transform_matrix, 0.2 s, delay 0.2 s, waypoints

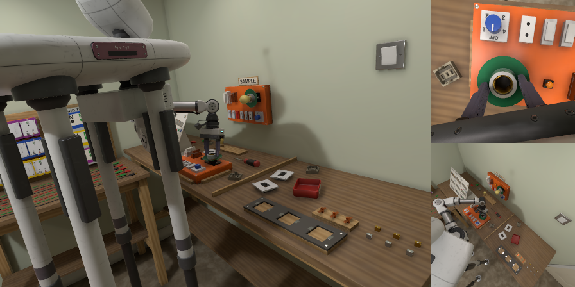R 583 25 92, -21 3 -98, 7 100 1, 53. Base. Camera -396 -673 465, 80 54 -26, 53 -84 -13
matrix: -0.975 0.073 -0.211 0.583 0.069 0.997 0.026 0.025 0.212 0.010 -0.977 0.092; gripper: 0.053
base: 0.000 0.000 0.000

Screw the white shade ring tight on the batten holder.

matrix: -0.723 -0.691 -0.003 0.581 -0.691 0.723 0.001 0.024 0.002 0.003 -1.000 0.092
